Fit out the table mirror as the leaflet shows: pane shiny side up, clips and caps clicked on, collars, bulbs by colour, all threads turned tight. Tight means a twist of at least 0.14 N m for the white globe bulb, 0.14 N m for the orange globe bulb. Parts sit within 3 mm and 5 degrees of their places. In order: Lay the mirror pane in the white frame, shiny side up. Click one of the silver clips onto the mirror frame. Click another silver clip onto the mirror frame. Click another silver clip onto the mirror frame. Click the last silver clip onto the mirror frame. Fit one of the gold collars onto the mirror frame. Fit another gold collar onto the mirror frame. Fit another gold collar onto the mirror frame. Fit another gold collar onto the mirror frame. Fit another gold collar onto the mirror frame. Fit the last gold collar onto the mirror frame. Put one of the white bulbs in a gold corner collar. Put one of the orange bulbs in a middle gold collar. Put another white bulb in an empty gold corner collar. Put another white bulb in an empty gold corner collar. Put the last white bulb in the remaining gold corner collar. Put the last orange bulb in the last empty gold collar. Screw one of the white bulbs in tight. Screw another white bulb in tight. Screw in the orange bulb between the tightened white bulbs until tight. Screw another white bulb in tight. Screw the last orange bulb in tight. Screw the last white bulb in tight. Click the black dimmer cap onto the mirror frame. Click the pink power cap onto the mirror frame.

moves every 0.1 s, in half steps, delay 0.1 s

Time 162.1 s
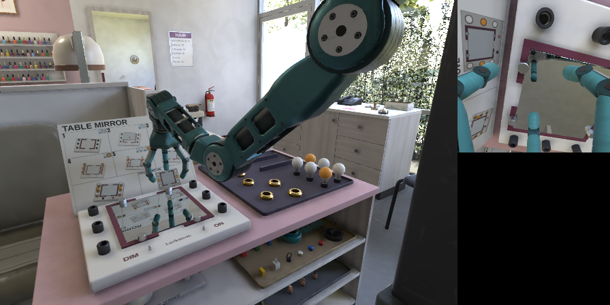C517 R452580452500600500526500404087t500443652i542524652m457525653e501550394

R583512540500512500500t500509500m504498500
R584510538501512498500t500504500
R584510538501512498500t500505500
R583510537500512500500t500502500i497498500m503498500
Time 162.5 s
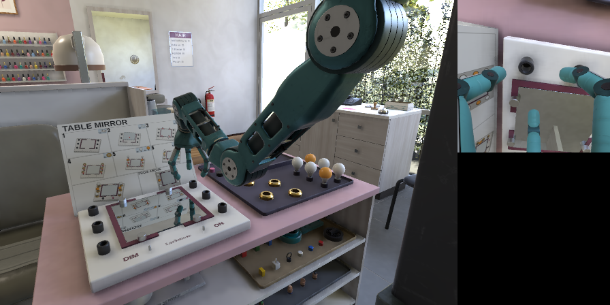C517 R470583460500600500518500402079t500451652i541523652m460523653e510554396

R582510539500512500500t500501500i499500500m501500500
R584510538500512500500t500501500i498499500m502499500
R584510538500512500500t500502500i501500500m499501500
R582510539500512500500
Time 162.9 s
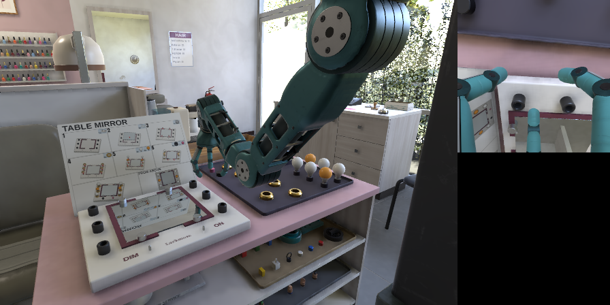C517 R487585468500600500510500400075t500453652i539523652m461522653e518556399

R582512539499512497500
R584512538499512497500
R583510537500512500500
R581508536502510501500
